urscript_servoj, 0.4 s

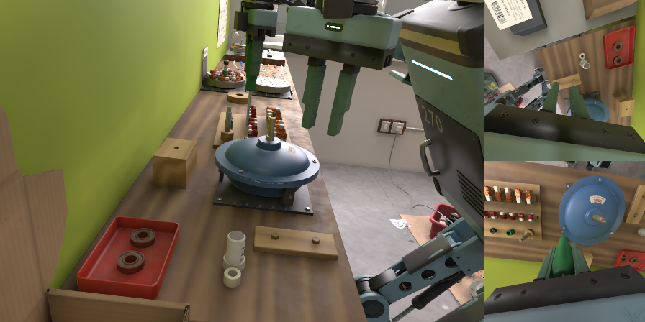R joints 133 30 -83 98 -76 102 -129, 493 -121 240, 0 0 -100, -33 94 0, 27. L joints 155 60 -101 122 -65 97 122, 399 268 258, 1 -1 -100, 87 -50 1, 22. Torso joints 373. Base. Camera 484 689 387, 1 -91 -42, -99 -5 9
servoj([2.3238, 0.5256, -1.4515, 1.7103, -1.3277, 1.7733, -2.2601]) # right
rq_move(193) # right
servoj([2.7136, 1.0396, -1.7702, 2.1235, -1.1283, 1.6887, 2.1291]) # left
rq_move(205) # left
set_torso([0.373])
set_base([0.000, 0.000, 0.0000])

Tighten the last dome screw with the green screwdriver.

servoj([2.2793, 0.5411, -1.4753, 1.7445, -1.3623, 1.7313, -2.1663]) # right
rq_move(255) # right
servoj([2.7137, 1.0409, -1.7702, 2.1247, -1.1283, 1.6889, 2.1290]) # left
